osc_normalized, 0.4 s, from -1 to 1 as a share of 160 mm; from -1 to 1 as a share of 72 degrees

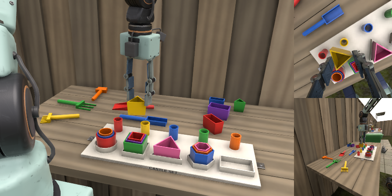R 481 -69 911, 0 1 -100, -28 -96 -1, 50. Base. Camera -196 -270 1202, 89 23 -39, 26 -97 1

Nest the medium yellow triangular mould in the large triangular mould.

[-0.360, -0.476, -0.012, -0.006, 0.000, -0.150, 0.34, 0.000, 0.000, 0.000]
